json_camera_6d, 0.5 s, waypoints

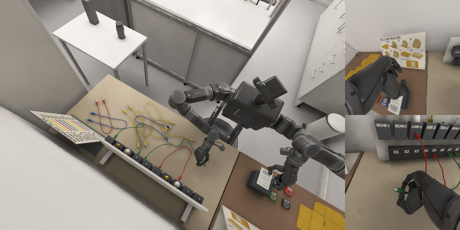R 199 318 1054, 18 79 59, -87 41 -28, 2, tips 18 34 106, 20 57 109, 6 46 62, -10 43 56, -22 42 51. L 467 303 777, -37 42 83, -5 -90 43, 12, tips 17 -28 106, 17 -66 108, 7 -43 74, -10 -40 66, -22 -39 59. Base. Camera 1105, 9 -44 -89
{"right": {"position": [0.199, 0.318, 1.054], "rotation": [0.459, 0.459, -0.761, -0.869, 0.410, -0.277], "gripper": 0.002, "thumb": [0.018, 0.034, 0.106], "index": [0.020, 0.057, 0.109], "middle": [0.006, 0.046, 0.062], "ring": [-0.010, 0.043, 0.056], "little": [-0.022, 0.042, 0.051]}, "left": {"position": [0.467, 0.303, 0.777], "rotation": [-0.928, -0.117, -0.353, -0.051, -0.900, 0.433], "gripper": 0.012, "thumb": [0.017, -0.028, 0.106], "index": [0.017, -0.066, 0.108], "middle": [0.007, -0.043, 0.074], "ring": [-0.010, -0.040, 0.066], "little": [-0.022, -0.039, 0.059]}, "base": [0.000, 0.000, 0.000]}

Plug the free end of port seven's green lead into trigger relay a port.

{"right": {"position": [0.134, 0.282, 1.008], "rotation": [0.139, 0.595, -0.792, -0.990, 0.105, -0.096], "gripper": 0.000, "thumb": [0.021, 0.048, 0.099], "index": [0.021, 0.043, 0.100], "middle": [0.006, 0.045, 0.063], "ring": [-0.010, 0.043, 0.056], "little": [-0.021, 0.041, 0.051]}, "left": {"position": [0.467, 0.303, 0.777], "rotation": [-0.928, -0.117, -0.353, -0.051, -0.900, 0.434], "gripper": 0.012, "thumb": [0.017, -0.028, 0.106], "index": [0.017, -0.066, 0.108], "middle": [0.007, -0.043, 0.074], "ring": [-0.010, -0.040, 0.066], "little": [-0.021, -0.039, 0.059]}, "base": [0.000, 0.000, 0.000]}
